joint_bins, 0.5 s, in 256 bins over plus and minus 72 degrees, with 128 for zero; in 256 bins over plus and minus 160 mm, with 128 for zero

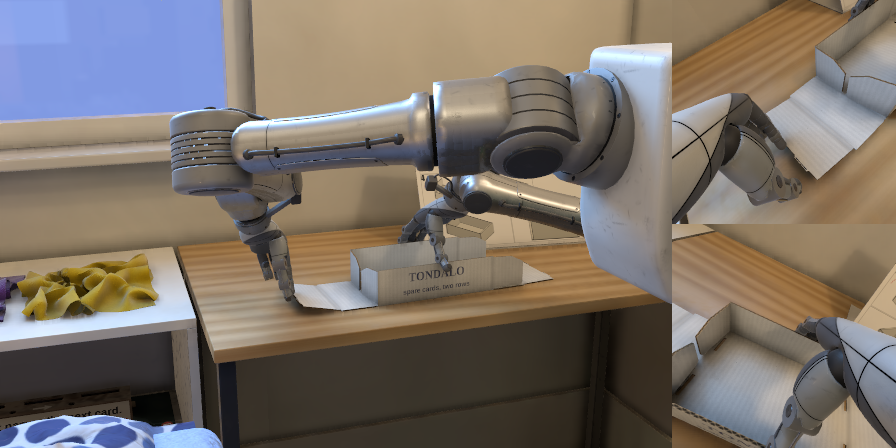R joints 49 7 -52 87 20 -80 72, 657 125 811, -9 25 -96, 100 4 -8, 104, tips 6 -36 117, 25 136 119, 6 134 120, -11 136 115. L joints 49 75 -65 97 91 -44 18, 622 399 799, -29 -22 -93, -93 28 22, 26, tips 14 -21 134, 15 -79 135, 7 -47 80, -11 -44 71. Torso joints 675. Base. Camera -709 713 1305, 92 -28 -27, -29 -96 -1

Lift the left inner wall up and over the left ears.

128 128 128 128 128 128 128 255 127 126 127 128 128 128 128 128 128 128 128 128 132 130 129 136 124 124 138 69 128 128 128 129 126 128 128 128 128 128 128 128 128 128 128 128
